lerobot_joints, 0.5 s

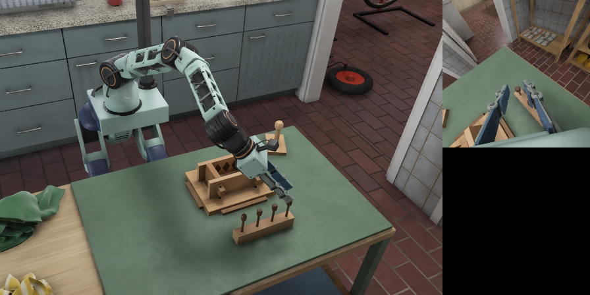R joints -28 55 -45 55 79 68 100, 762 268 153, 35 60 -72, 87 -50 0, 38. Torso joints 220. Base. Camera 1457 -332 1017, -68 37 -63, 44 90 6
{"j1.pos": -28.0, "j2.pos": 55.3, "j3.pos": -44.6, "j4.pos": 54.7, "j5.pos": 79.5, "j6.pos": 68.4, "j7.pos": 100.2, "grip.pos": 27, "t1.pos": 219.5, "forward.pos": 0.0, "left.pos": 0.0, "turn_left.pos": 0.0}

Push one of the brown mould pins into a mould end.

{"j1.pos": -27.9, "j2.pos": 57.6, "j3.pos": -43.1, "j4.pos": 54.5, "j5.pos": 80.1, "j6.pos": 66.2, "j7.pos": 99.2, "grip.pos": 27, "t1.pos": 219.6, "forward.pos": 0.0, "left.pos": 0.1, "turn_left.pos": 0.0}
